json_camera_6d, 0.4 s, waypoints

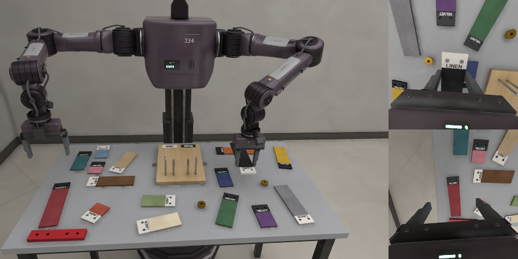R -506 80 956, -3 88 46, 98 -7 19, 110. L 199 129 1064, -4 89 45, -100 0 -8, 57. Base. Camera 1553, 3 -88 -47
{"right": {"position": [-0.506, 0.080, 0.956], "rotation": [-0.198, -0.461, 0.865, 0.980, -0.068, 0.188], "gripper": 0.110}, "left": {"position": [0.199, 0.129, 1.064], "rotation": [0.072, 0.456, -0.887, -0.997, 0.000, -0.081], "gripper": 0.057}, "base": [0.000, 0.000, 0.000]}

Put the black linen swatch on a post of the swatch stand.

{"right": {"position": [-0.506, 0.081, 0.955], "rotation": [-0.194, -0.465, 0.864, 0.981, -0.071, 0.182], "gripper": 0.110}, "left": {"position": [0.090, 0.082, 1.061], "rotation": [0.071, 0.469, -0.881, -0.997, 0.005, -0.077], "gripper": 0.047}, "base": [0.001, 0.000, -0.001]}
